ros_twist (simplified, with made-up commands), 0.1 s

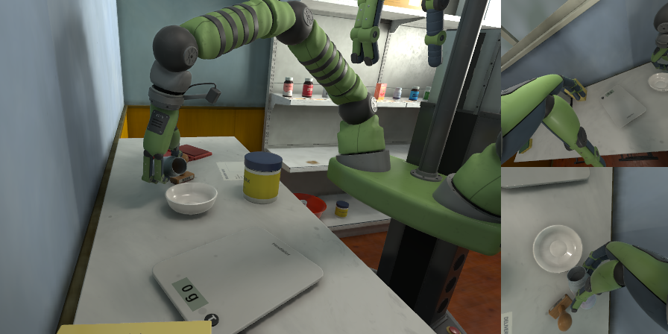R 729 -181 78, -32 -56 -76, 68 42 -60, 51, tips 15 7 147, 23 73 144, 6 73 144. L 582 221 331, 0 0 -100, -100 0 0, 118, tips 15 27 141, 23 -110 144, 6 -110 144. Camera 930 441 318, -52 -78 -35, -84 53 7

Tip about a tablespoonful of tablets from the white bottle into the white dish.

right_twist: {linear: {x: -0.007, y: 0.024, z: 0.010}, angular: {x: -0.71, y: -0.22, z: -0.04}}
right_gripper: {position: 0.037}
right_thumb: {thumb_x: 0.000, thumb_y: 0.000, thumb_z: 0.000}
right_index: {index_x: 0.000, index_y: 0.000, index_z: 0.000}
right_middle: {middle_x: 0.000, middle_y: 0.000, middle_z: 0.000}
left_twist: {linear: {x: 0.000, y: 0.000, z: 0.000}, angular: {x: 0.00, y: 0.00, z: 0.00}}
left_gripper: {position: 0.118}
left_thumb: {thumb_x: 0.000, thumb_y: 0.000, thumb_z: 0.000}
left_index: {index_x: 0.000, index_y: 0.000, index_z: 0.000}
left_middle: {middle_x: 0.000, middle_y: 0.000, middle_z: 0.000}
